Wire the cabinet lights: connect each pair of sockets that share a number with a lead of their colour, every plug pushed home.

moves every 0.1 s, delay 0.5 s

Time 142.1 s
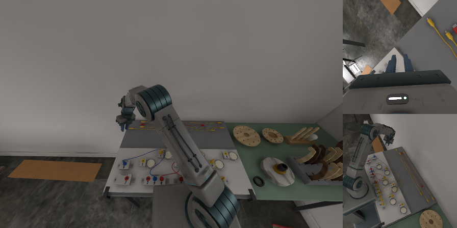C544 R418659376464592488555531577020e488558325

R497515526512489511500
R497517525511489511500
R497521525511489511500
R498524523511490511500
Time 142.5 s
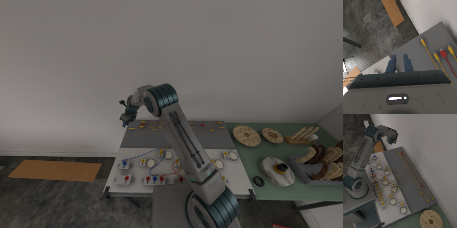C544 R417660387450587495536525590020e494561333

R498527520510491510500
R499530516508493508500
R499528512506494506500
R499521509504496504500
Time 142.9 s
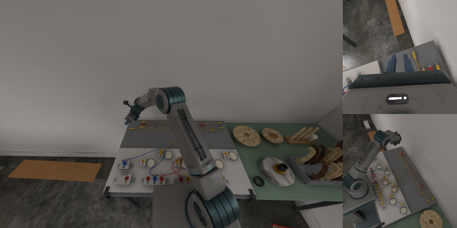C544 R415667397437578500518514597020e502572344

R500512505503498503500
hold
hold
hold
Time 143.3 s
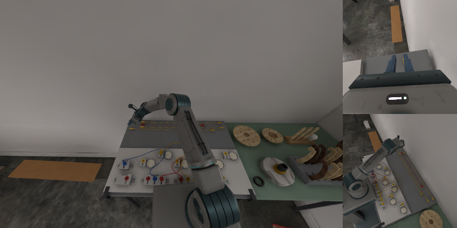C544 R414679404428569501505503600020e509588354

hold
R500505500
R499510500
R498516500
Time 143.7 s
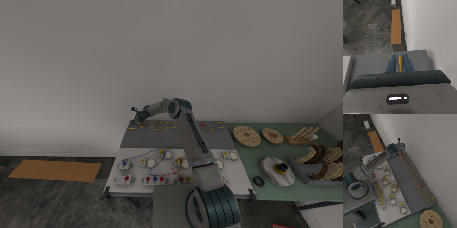C544 R414684406426567501502500600020e510592355

R498519500
R499520500
R500518499500501500500
R500513500
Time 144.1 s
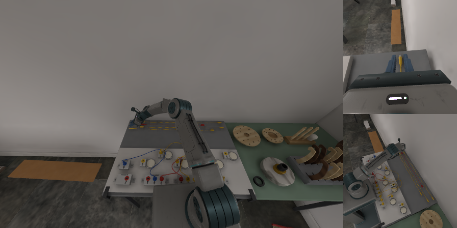C544 R414686406426567501502500600020e510594356

R500509500
R500506500
R500505500
R500502500
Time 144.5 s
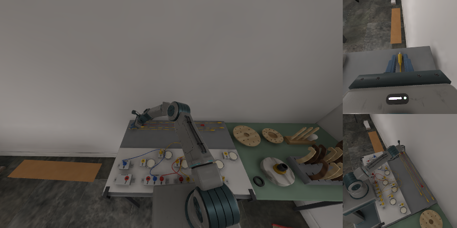C544 R414694406426567502502500600020e509600357

hold
hold
R499501500
R498501500
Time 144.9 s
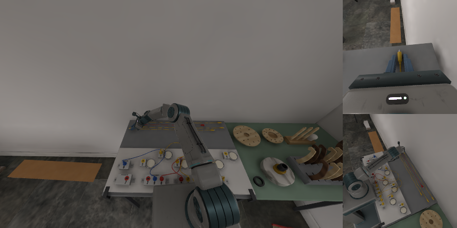C544 R414697406426567502502500600021e509603357

hold
R498501500
hold
R498501500500500500480
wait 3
R500498500
R500493500
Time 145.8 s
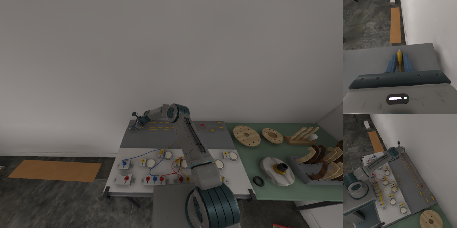C544 R413697406426567502502500600020e509603357

R500484500499501499500
R502474498498502498500
R503466495495504495500
R505461492493507493500e485452482
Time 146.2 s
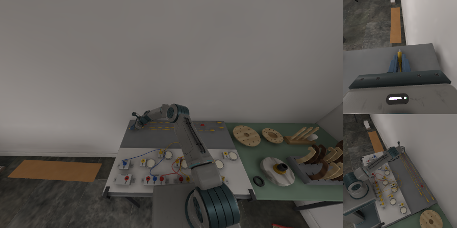C544 R413697406426567502502500600011e508603357

R505459489491509491500
R507460487489510489500
R509466486488511489500
R511472484488511489500
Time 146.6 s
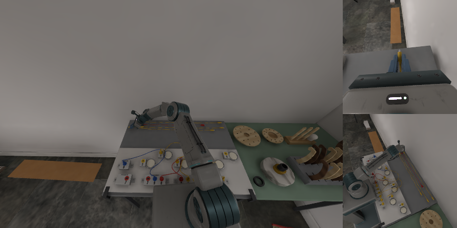C544 R413689406427568502505502600011e508593355

R512477481488511489500
R512480480488510488500
R512483480489510488500
R513485480489511489500
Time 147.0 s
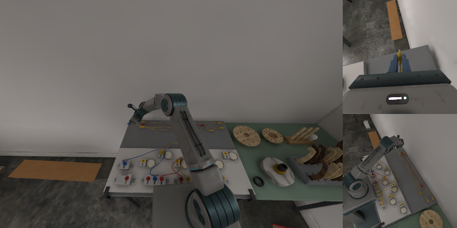C544 R416672401437578501519514597011e500574344

R514489479489511489500
R514493479488511489500
R514497478488511489500
R514499478489511489500
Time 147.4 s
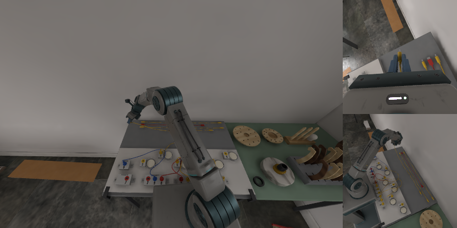C544 R421663394450587496537525589011e494563334

R514500478489511489500
R514500478488510489500
R515502478488510489500
R515502478489511489500
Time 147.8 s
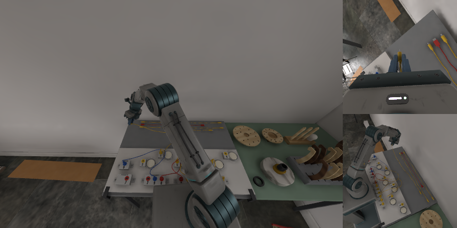C544 R426658385463592489555532577011e491558328

R515503478489511489500
R514503477488511489500
R515504478488511489500
R514504477489511489500
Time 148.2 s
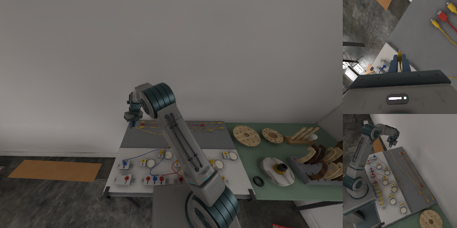C544 R432658376475594478571533562011e488557324

R515505477489510489500e493504497
R515507477488510489500e493505498
R515510477488511489500
R515512477489511490500
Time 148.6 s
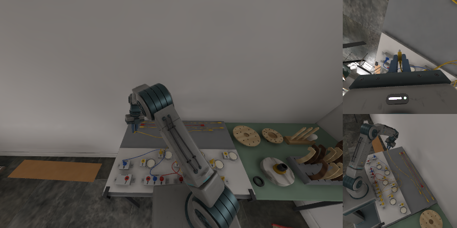C544 R438659367485593466585529544011e486557323

R514514477489511490500
R514517478489510490500
R513519481490509490500
R511520483491508492500
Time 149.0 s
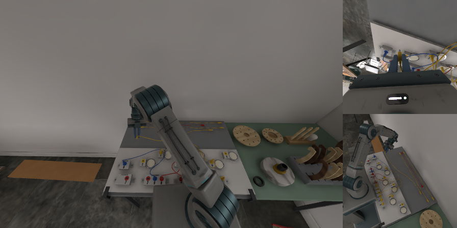C544 R445662357494588453594521526011e484558322

R509518487493507493500
R506515491495505495500
R504509495497503497500
R502504497
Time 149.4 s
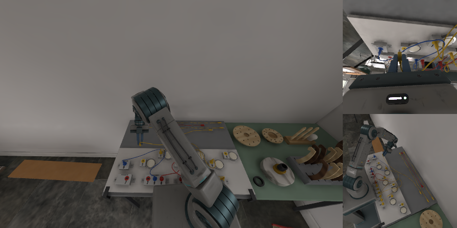C544 R450668348498580440599509509011e482562324

hold
hold
hold
R499501495
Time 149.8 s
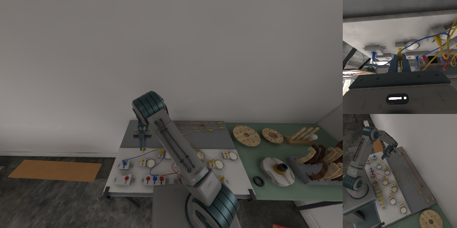C544 R454675343499574433600500499011e480567327

R499503489
R499505482
R499507479
R499508481
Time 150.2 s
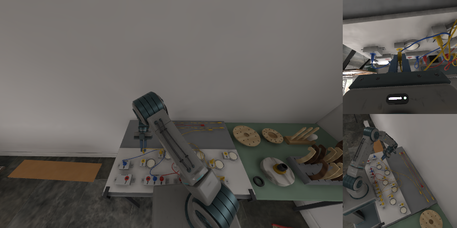C544 R454676342499574433600500499011e480567327

R499508487
R500508493
R500507497
R500507499
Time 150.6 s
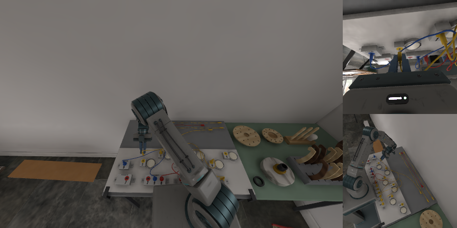C544 R454677337499574433600500499011e479565325

R500508500
R499510500e496507501
R499511500e495508501
R499511500
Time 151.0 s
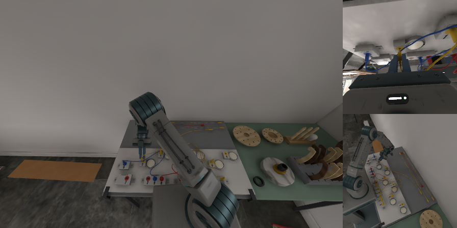C544 R454681332499574433600500499011e478566324

R499513500
R499512500502500501500
hold
R499510499
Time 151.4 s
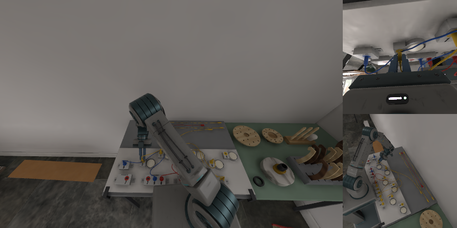C544 R453683332500573432600499499011e477568325

hold
hold
R499507499
R499504499
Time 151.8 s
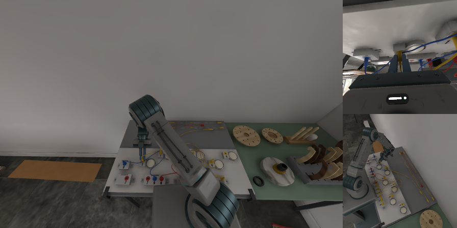C544 R453684333499573431600500499011e477569326

R499499499
R499493499
R499487499
R499479499
R500476499
R501478500
